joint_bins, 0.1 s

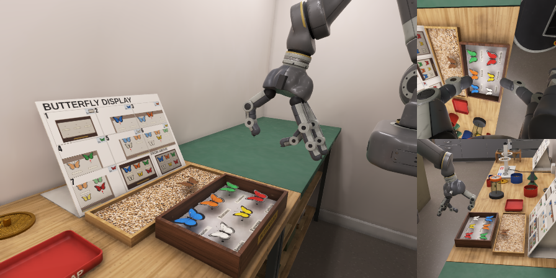R joints 47 24 95 138 148 -48 88, 369 239 1005, 19 10 -98, -98 -6 -19, 56, tips 0 -41 164, 30 124 157, 0 38 166, -30 120 161. Torso joints 765. Base. Camera 132 819 1156, 57 -78 -26, -80 -60 5

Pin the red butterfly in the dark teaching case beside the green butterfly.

145 133 146 133 121 128 135 94 128 128 128 128 128 128 128 128 128 128 128 128 128 128 128 128
